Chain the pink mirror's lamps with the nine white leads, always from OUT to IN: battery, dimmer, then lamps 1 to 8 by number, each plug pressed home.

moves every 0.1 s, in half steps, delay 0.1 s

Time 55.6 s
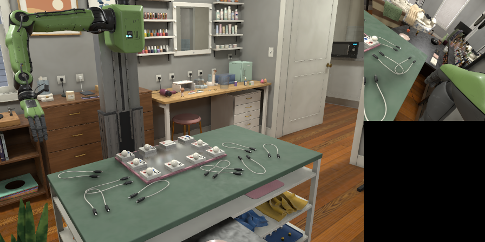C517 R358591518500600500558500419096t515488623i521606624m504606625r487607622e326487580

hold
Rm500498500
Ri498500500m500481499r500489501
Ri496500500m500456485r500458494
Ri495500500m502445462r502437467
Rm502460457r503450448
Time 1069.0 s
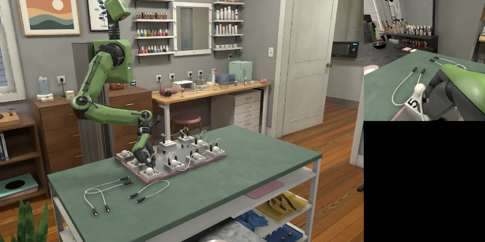C517 R464630525545582464441497419000t515537623i516557625m506545563r490543556e385577568

R502512496501494502500t504523490i505475488
hold
Rt503524490i505476489
hold
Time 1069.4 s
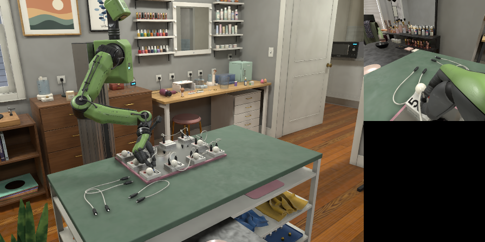C517 R464630525546582465444497417000t516537623i516556625m506545563r490543556e385577568

hold
R499512496501498502500t503526488i505474487
R501514494501494502500t503527488i505473486
R499516496501492502500
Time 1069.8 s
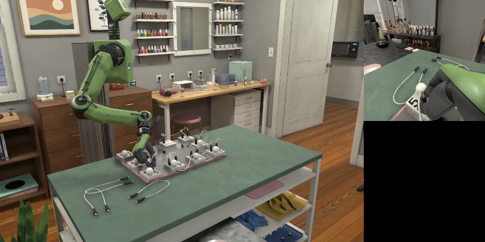C517 R465630524546582466445497417000t516537623i516556625m506545563r490543556e385577568

R499516496501494502500i505473486
R497506497500496500500
hold
hold
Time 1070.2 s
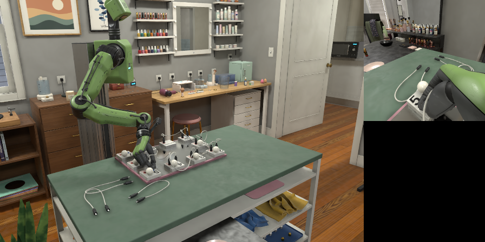C517 R465632524547582468448497415000t517542622i517551623m506546563r490543556e384576567

R497504500t502523489
hold
Ri504478488
hold
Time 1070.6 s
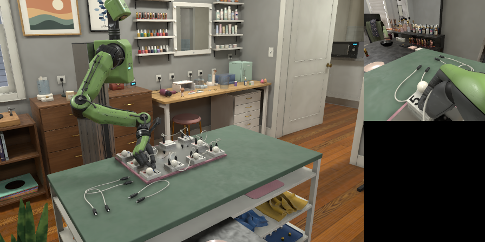C517 R465632524548582468448497414000t517542622i517551623m506546563r490543556e384576567

hold
Rt502521490i504480489
Rt500510495i501491495m500498503r500499503
Rt499495501i499507501m500496506r500499506
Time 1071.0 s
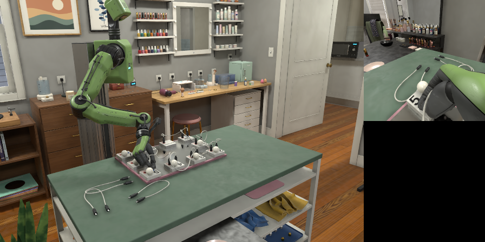C517 R465632524548582468448497414000t517542622i517550623m506545563r490543556e384576567

Rt498487502i498515502m500499510r500498509
Rt498487502m500500509r500498507
Rt498489501i498510501r500499504
Rt498492501i499503501
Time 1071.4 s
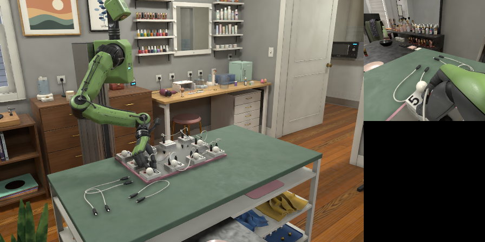C517 R464632524547582468448497415007t516532624i515564625m506543573r490540565e384576567

hold
Rt500500501
Rt500502500i500501500
hold
